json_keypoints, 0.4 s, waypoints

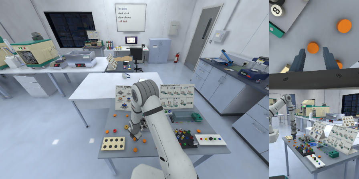R 369 278 37, 0 0 -100, -44 -90 0, 39. Base. Camera 7 174 858, 77 22 -60, 28 -96 0
{"arm": {"points": [369.0, 278.2, 157.1, 381.8, 304.6, 37.1, 355.6, 251.9, 37.2]}, "base": [0.0, 0.0, 0.000]}

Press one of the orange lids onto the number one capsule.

{"arm": {"points": [371.4, 280.1, 138.9, 384.1, 306.5, 18.9, 358.0, 253.8, 18.9]}}
